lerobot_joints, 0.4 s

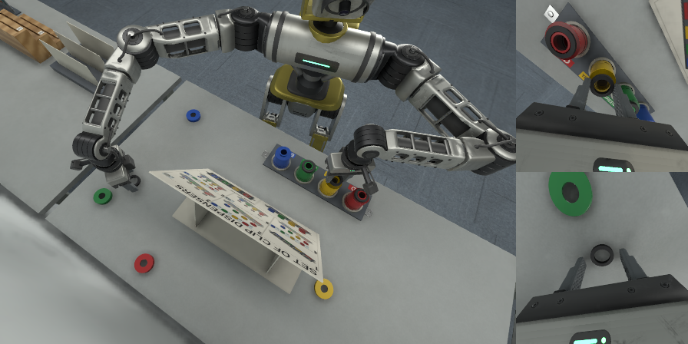R joints 93 58 -107 64 -82 78 -126, 506 -461 22, 0 0 -100, -76 -65 0, 62. L joints 89 50 -85 129 -87 94 -80, 332 158 98, 0 0 -100, 35 -94 0, 41. Torso joints 334. Base. Camera 669 -12 744, -40 -9 -91, -30 95 4
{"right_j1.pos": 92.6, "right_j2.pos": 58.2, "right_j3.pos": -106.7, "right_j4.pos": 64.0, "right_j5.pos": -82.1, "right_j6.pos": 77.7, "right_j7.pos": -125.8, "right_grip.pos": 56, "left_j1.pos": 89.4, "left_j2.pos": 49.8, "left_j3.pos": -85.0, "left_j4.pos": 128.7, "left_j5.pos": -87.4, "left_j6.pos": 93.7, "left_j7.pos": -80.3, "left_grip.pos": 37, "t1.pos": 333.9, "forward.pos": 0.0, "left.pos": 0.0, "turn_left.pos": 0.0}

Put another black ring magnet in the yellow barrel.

{"right_j1.pos": 91.7, "right_j2.pos": 58.1, "right_j3.pos": -106.7, "right_j4.pos": 63.8, "right_j5.pos": -82.2, "right_j6.pos": 76.7, "right_j7.pos": -125.8, "right_grip.pos": 56, "left_j1.pos": 88.1, "left_j2.pos": 49.9, "left_j3.pos": -85.9, "left_j4.pos": 128.8, "left_j5.pos": -89.2, "left_j6.pos": 92.7, "left_j7.pos": -80.3, "left_grip.pos": 28, "t1.pos": 333.9, "forward.pos": 0.0, "left.pos": 0.0, "turn_left.pos": 0.0}
